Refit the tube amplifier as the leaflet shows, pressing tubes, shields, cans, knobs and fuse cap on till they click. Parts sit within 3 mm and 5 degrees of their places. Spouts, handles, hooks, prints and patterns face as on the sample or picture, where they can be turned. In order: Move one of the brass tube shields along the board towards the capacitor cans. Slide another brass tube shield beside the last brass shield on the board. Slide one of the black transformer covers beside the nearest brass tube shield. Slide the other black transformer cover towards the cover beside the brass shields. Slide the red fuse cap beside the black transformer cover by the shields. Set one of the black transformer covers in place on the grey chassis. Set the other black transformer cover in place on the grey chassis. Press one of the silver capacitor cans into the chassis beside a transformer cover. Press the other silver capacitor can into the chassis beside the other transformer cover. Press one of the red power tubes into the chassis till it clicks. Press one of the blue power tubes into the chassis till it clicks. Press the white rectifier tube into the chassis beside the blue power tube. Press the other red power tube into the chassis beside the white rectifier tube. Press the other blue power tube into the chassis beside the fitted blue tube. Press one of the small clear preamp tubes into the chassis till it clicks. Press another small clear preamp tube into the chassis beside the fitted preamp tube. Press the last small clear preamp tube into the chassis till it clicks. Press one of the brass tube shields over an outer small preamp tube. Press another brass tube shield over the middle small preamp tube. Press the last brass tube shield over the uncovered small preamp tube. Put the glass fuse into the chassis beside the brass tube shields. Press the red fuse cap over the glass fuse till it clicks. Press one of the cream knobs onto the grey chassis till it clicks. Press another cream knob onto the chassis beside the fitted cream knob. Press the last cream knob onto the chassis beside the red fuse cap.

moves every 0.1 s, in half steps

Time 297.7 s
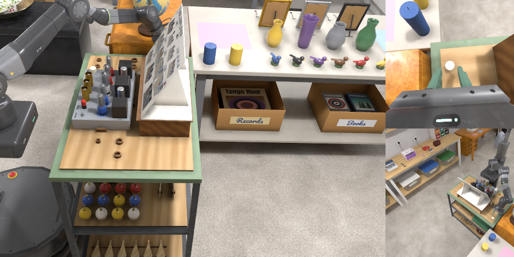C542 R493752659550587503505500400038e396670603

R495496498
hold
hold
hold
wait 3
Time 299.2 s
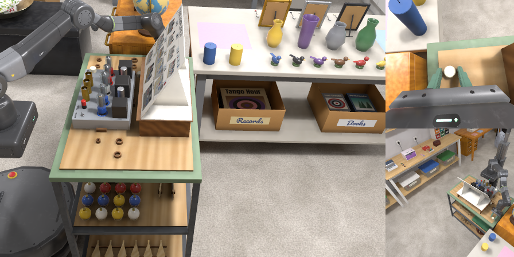C542 R498760659550587503505500400038e399678605

hold
R496496497500500500476
hold
hold
hold
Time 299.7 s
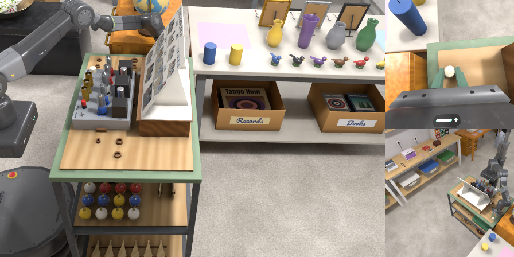C542 R498760659550587503505500400027e399678605

hold
hold
R488482499
R479460497
R471430496
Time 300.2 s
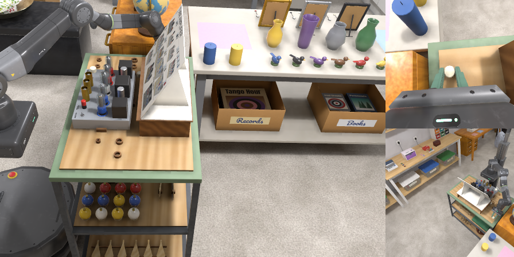C542 R496757659550587503505500400026e398674604

R468414489
R450424469
R430446447
R418460435
